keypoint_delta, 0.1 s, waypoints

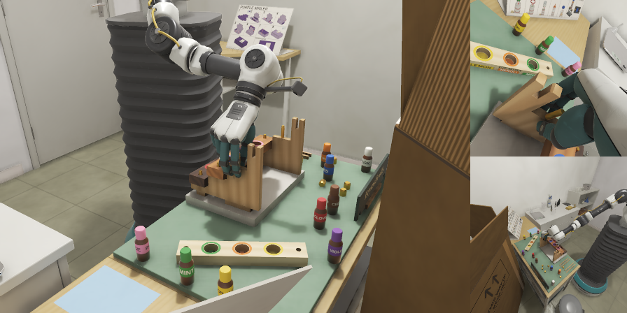R 4 388 746, -3 100 1, -54 -1 -84, 6, tips 15 36 124, 24 57 125, 7 58 125, -10 43 56, -22 42 51. Base. Camera 513, 0 43 90, 100 0 0

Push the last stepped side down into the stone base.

R499506500499500495505500505t503527488i498487495m499486493r500500500l500500500 B500500500
